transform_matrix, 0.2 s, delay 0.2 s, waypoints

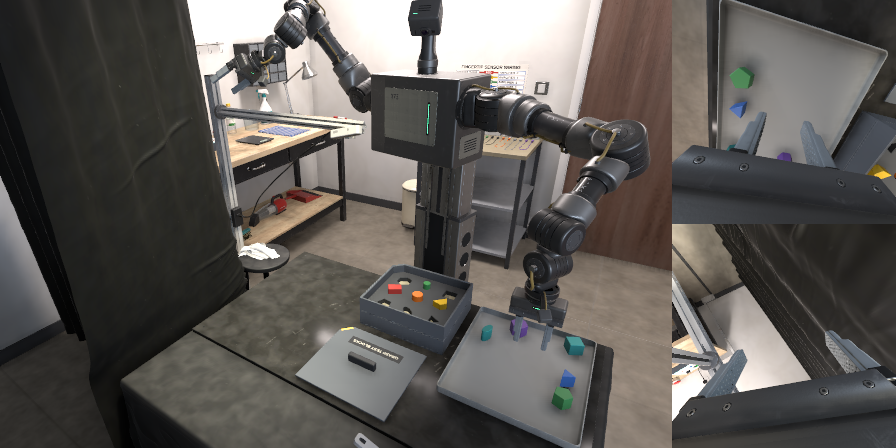R 528 -471 657, 60 -62 -50, 80 44 41, 110. L 379 588 136, 0 -1 -100, 27 -96 1, 49. Base. Camera 1201 874 815, -58 -69 -43, -75 66 -4
right matrix: 0.034 0.798 0.601 0.528 0.644 0.443 -0.624 -0.471 -0.764 0.409 -0.499 0.657; gripper: 0.110
left matrix: 0.962 0.273 0.001 0.379 0.273 -0.962 -0.011 0.588 -0.003 0.011 -1.000 0.136; gripper: 0.049
base: 0.000 0.000 0.000

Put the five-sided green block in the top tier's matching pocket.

right matrix: 0.035 0.798 0.601 0.528 0.644 0.442 -0.624 -0.471 -0.764 0.409 -0.499 0.656
left matrix: 0.978 0.207 0.001 0.373 0.207 -0.978 0.002 0.673 0.001 -0.001 -1.000 0.096
